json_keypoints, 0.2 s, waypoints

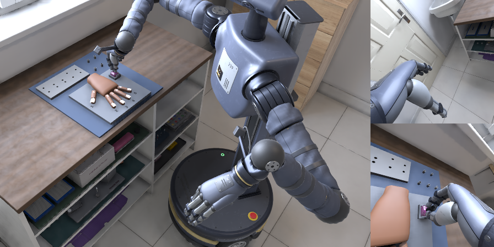R 454 -352 69, 0 1 -100, 19 -98 -1, 6, tips 15 36 124, 24 58 125, 6 57 125, -10 40 62, -21 40 56. L 351 458 232, 0 0 -100, -100 0 0, 96, tips 15 12 123, 21 -106 124, 4 -106 125, -13 -107 122, -28 -104 102. Base. Camera 622 866 1032, -27 -63 -73, -95 31 8
{"right": {"points": [454.1, -352.5, 189.1, 451.5, -338.9, 69.2, 456.5, -364.5, 69.0], "thumb": [15.4, 36.5, 124.4], "index": [23.7, 57.8, 125.3], "middle": [5.8, 57.2, 125.5], "ring": [-9.8, 40.0, 62.4], "little": [-20.7, 39.6, 56.0]}, "left": {"points": [350.8, 458.4, 351.7, 292.7, 458.3, 231.8, 408.7, 458.2, 231.7], "thumb": [15.0, 12.0, 123.1], "index": [21.1, -105.7, 124.2], "middle": [4.0, -106.2, 125.3], "ring": [-12.5, -106.9, 121.5], "little": [-28.1, -104.4, 102.2]}, "base": [0.0, 0.0, 0.000]}

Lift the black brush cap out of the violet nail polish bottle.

{"right": {"points": [453.2, -354.3, 189.1, 446.1, -346.7, 69.2, 460.6, -360.4, 69.1], "thumb": [15.9, 47.2, 120.7], "index": [22.8, 52.7, 123.5], "middle": [5.6, 51.4, 123.0], "ring": [-9.8, 40.0, 58.3], "little": [-20.7, 40.1, 53.0]}, "left": {"points": [350.6, 458.3, 351.8, 292.6, 458.3, 231.8, 408.6, 458.2, 231.7]}, "base": [0.1, 0.0, 0.000]}
